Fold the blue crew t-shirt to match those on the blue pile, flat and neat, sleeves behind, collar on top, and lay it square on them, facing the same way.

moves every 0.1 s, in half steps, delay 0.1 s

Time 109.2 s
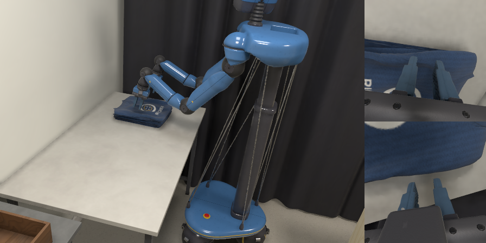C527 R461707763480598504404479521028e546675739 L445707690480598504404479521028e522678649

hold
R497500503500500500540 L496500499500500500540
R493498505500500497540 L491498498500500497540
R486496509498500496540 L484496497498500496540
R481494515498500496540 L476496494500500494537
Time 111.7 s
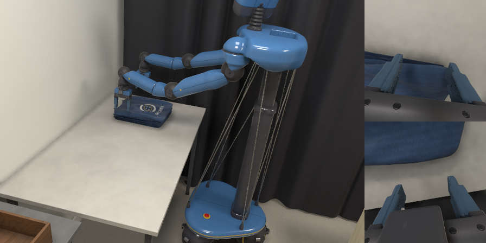C527 R443713777497600500402497522072e521644751 L423712685496600500402496522072e498661652

R500542500e499536499 L501544499e500542500
R500538500e500540500 L501538499e500540500
R501538499e500542500 L503538500e500540500
R501536499e500540500 L501536501e500538500
R500534500e500538500 L500536500e500536500
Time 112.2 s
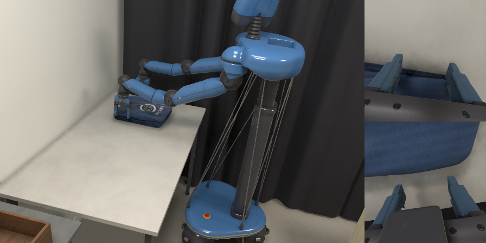C527 R443723777496600500402496521072e521653751 L423723685497600500402496522072e498670652

R500534500e500540500 L500532500e499536499
R501526501e501544499 L500524500e497536500
Re501528499 Le497522500
hold
hold
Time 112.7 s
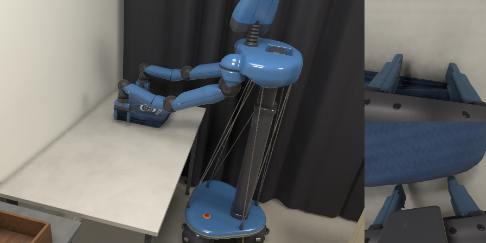C527 R443729777496600500402496521072e521663751 L423729685496600501402496522072e498679652

hold
hold
R500502497
L501502501
R500498494 L502500504
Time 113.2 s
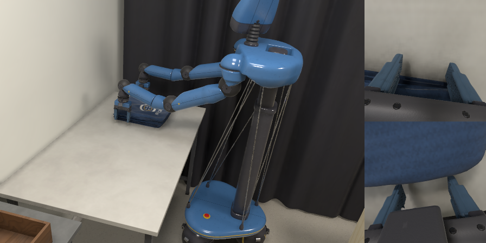C527 R443729777497600500402497521072e521663751 L423729685496600500402496522072e498679652

R498498493 L502498507
R498500490 L502498510
R499498489 L504500511
R498500487 L504500511
R498500487 L504500511
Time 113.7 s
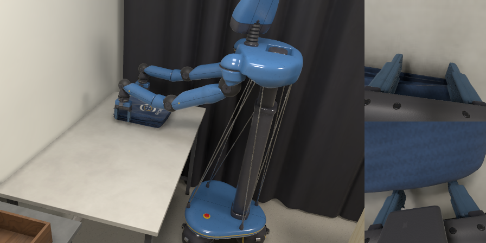C527 R443729774496600500402496522072e521664749 L424729688496600500402496522072e498678654

R498498487 L504500511
R499500486 L504500511
R498500487 L502498513
R498500487 L502498513
R498498487 L502500513
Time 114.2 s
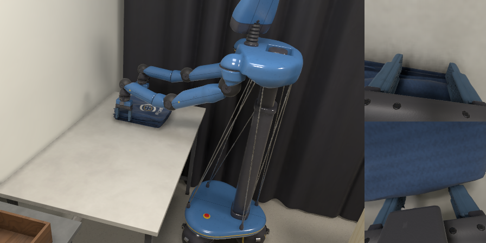C527 R442729771496600500402496521072e521665748 L424729691496600500402496522072e498677655

R498500487 L504500511
R499500489 L505498510
R499500492 L502498507
R498500493 L502500507
hold
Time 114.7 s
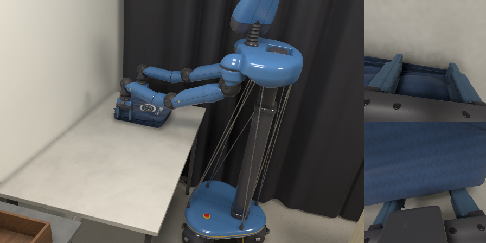C527 R442729769497600501402496522072e521665746 L425729693496600500402496521072e498676657

hold
hold
hold
hold
hold
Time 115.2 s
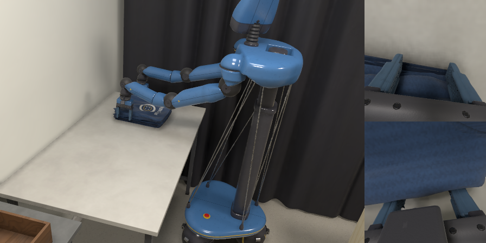C527 R441729769497600501402496522072e520665746 L425729693496600500402496521072e498676657

hold
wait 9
R501500493
hold
hold
hold
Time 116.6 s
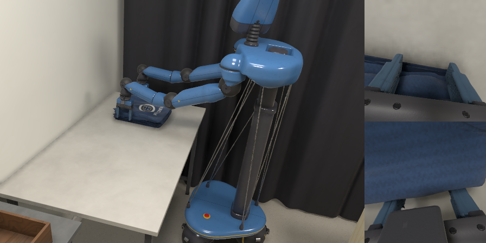C527 R442729769496600501403496522072e521666746 L425729693496600500402496521072e498676657

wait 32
R500500494 L502498504
R500500497 L501498501
R500498503 L500498497
R502496507 L499496492
R504494511 L498496487
R504496514 L498496485
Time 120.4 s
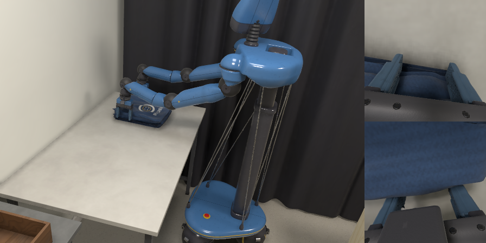C527 R442729770496600501402496522072e521665747 L425729691496600500402496522072e498677656

R502496515 L498494485
R504496517 L498496485
R505496515 L498498485
R504496511 L498496487
R502496507 L498496490
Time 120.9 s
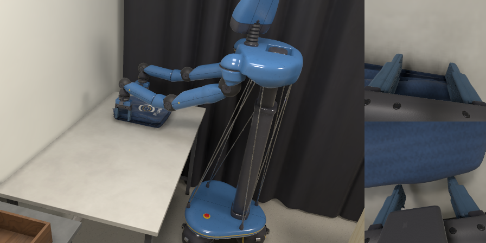C527 R443728774496600500402496522072e521664749 L424728688496600501402496522072e498678654

R502496504
hold
R501500501 L500498500
hold
hold
R501496501500500500522 L500496497500500500522
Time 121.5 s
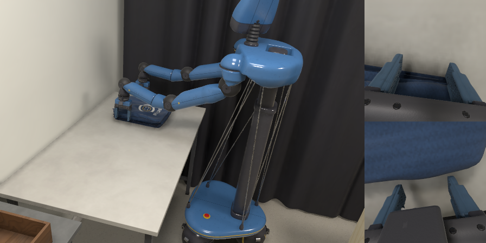C527 R443727775496600500402496521072e521664750 L424727687496600500402496522072e498678653

R502492504 L502492494
R506486508501500501500 L504486490500500503500
R509478511502500504500 L505480488502500504500
R516476506502500507500 L511474488502500507500
R520472502502500510500 L518474492502500507500
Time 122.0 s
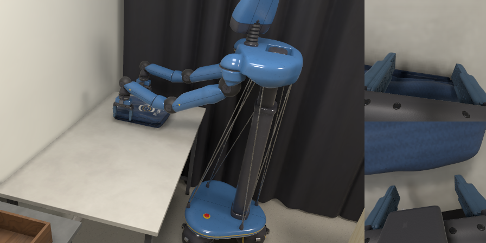C527 R444724777494600501402494521094e523668750 L424724685494600501403494522094e499680652

R527474497502500510500 L525474493502500510500
R531474495502500513500 L531474492502500513500
R536478492502500513500 L536478492502500513500
R538484491502500513500 L538482493502500513500
R536488489502500513500 L537488495504500514500
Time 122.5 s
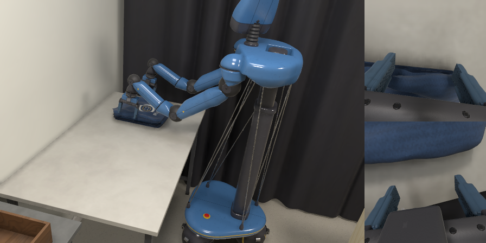C527 R453717775481598504404481521094e534688748 L433717682482598504404481521094e509694649

R533490489502500513500 L534490495504500514500
R528494490504500511500 L530494497502500510500
R521496492502500510500 L523496499501500508500
R514498493 L517498499500500506500
R508500497500500503500 L510500498500500503500
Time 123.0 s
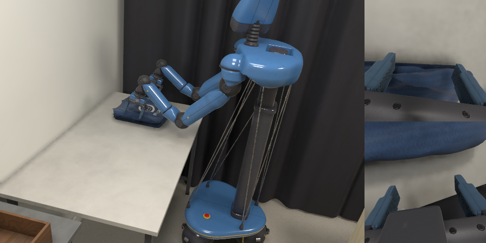C527 R460715773472596506406471521094e542697745 L440715682472596506406472521094e516701647

R504500498
L500500500
hold
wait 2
R501494499 L500494500
R501484499e500484500 L500484500e501486499
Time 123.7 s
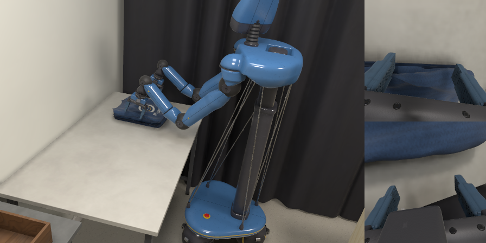C527 R461715772471596506407471521094e543698745 L441715682472596506407471521094e517702647

R500472500e500470500 L501472499e503472500
R500464500e500462500 L503464500e504464498
R503456500e500460500 L503456500e500460500
R501448501e496456502 L500448500e496456502
R500452500e497458500 L500452500e497458500
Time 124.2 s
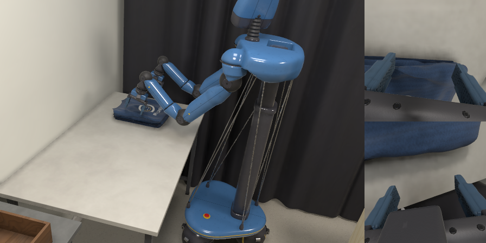C527 R461707772471596506407471521094e543690745 L441707682472596506407471521094e517694647

R500460500e500460500 L500460500e500460500
R500460500e500460500 L500460500e501460499
R500458500e500458500 L500458500e500460500
R501458499e500458500 L500458500e500460500
R501458499e500458500 L500458500e500460500
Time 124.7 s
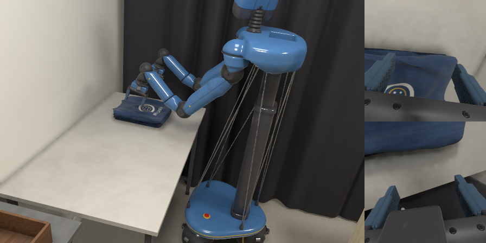C527 R461695772471596506407471521094e543679745 L441695682472596506407471521094e517682647

R500460500e500460500 L500460500e501460499
R500458500e500458500 L501458499e501460499
R500458500e500458500 L501458499e501460499
R500456500e500458500 L500456500e500460500
R500462500e500460500 L500462500e501462499
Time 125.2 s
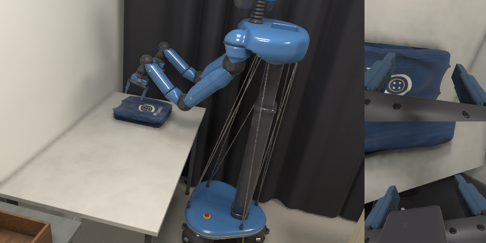C527 R461683772471596506407471521094e543667745 L441683681472596506407471521094e517671647

R500460500e500460500 L500460500e500460500
R503460500e500460500 L500460500e501460499
R501458499e500460500 L500458500e501460499
R500460500e500460500 L503460500e501462499
R500458500e500460500 L503458500e500462500
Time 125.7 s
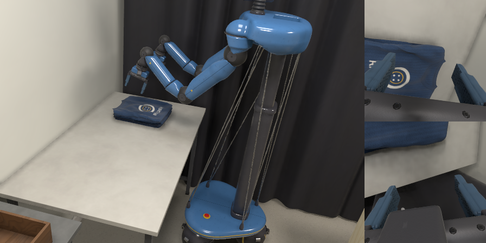C527 R461671772471596506407471521094e543654745 L441671682472596506407471521094e517658647

R501460501e500460500 L500460500e501462499
R500468500e503462500 L500468500e504462498
R500478500e504468498 L500478500e505470497
R501488499e503484500 L500488500e504484498
hold
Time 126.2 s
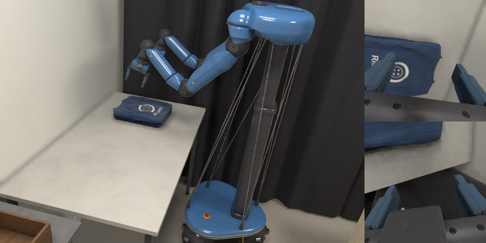C527 R461663772471596506407471521094e543646745 L441663682472596506407471521094e517650647

hold
hold
hold
hold
R507500498 L507500498501500501500
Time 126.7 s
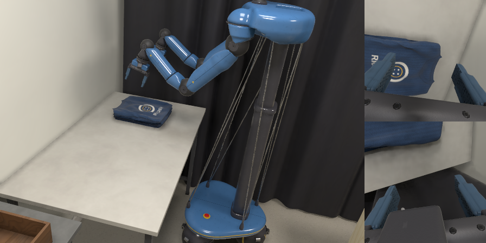C527 R461663772471596506407471521094e543645745 L441663682472596506407471521094e517649647

R514502496 L512502495
R527504494500500503500 L522502490500500503500
R536504492502502504500 L533504487500500503500
R550508488502502504500 L547508483500502506500
R563510483500500506500 L557510478502502507500
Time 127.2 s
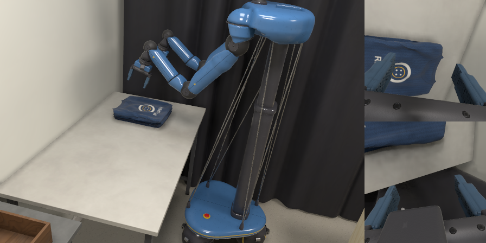C527 R466664771470595507407469521094e548650743 L445664680470595507407469521094e522653645

R575512481502502507500 L566512473502502507500
R580512480503502508500 L573512471502502507500
R582514479501502508500 L575514470502502507500
R582514479501502508500 L573514469502502507500
R581514481502502507500 L572516470501502508500
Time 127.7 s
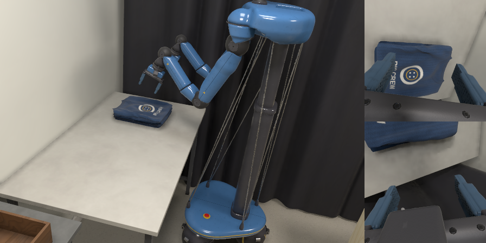C527 R486667766463592509410462522094e566662737 L463667672463592509410462522094e539663637

R580514480502502507500 L573516471501502508500
R574514480502500507500 L568514475502502507500
R566512483500500506500 L559512475502500504500
R554510487502502504500 L547508480502500504500
R541508490502502504500 L536508486502500504500
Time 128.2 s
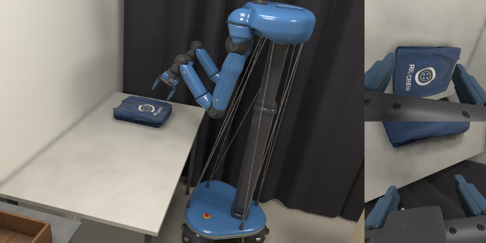C527 R508671760456589511414455522094e592670728 L484671664456589511414455522094e563670624

R527506494 L524506491500500503500
R515504498 L514504493
R507502498 L505502497
hold
hold
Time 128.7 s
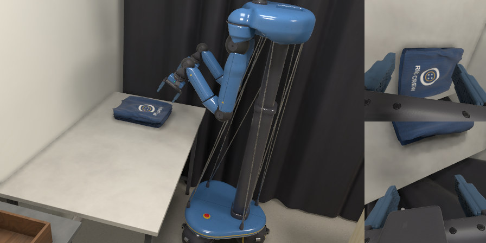C527 R514672759455588512415453523094e597670725 L488672662455588512415453522094e567670622

hold
hold
hold
hold
hold
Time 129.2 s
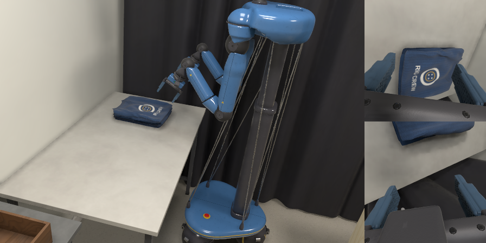C527 R514672759455588512415453523094e597670726 L488672662455588512414453522094e567670622

hold
hold
hold
hold
hold
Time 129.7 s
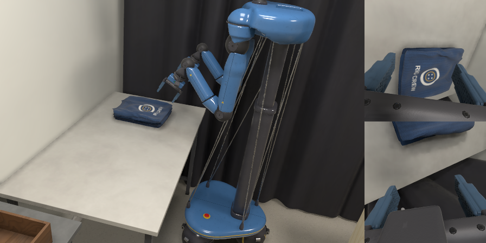C527 R514672759455588512415453523094e597670726 L488672662455588512414453522094e567670622

done
